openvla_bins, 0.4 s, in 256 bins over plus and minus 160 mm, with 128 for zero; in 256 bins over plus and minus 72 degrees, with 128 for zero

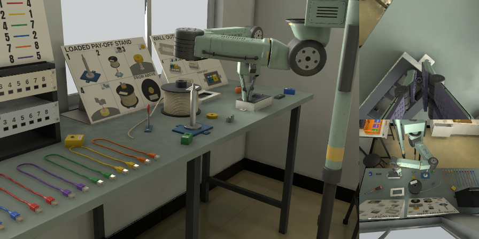R 272 -93 1625, -1 95 31, -100 -1 -2, 7. Base. Camera 464, 1 -95 -31

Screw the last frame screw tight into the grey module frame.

126 127 128 127 172 142 38 128 128 128
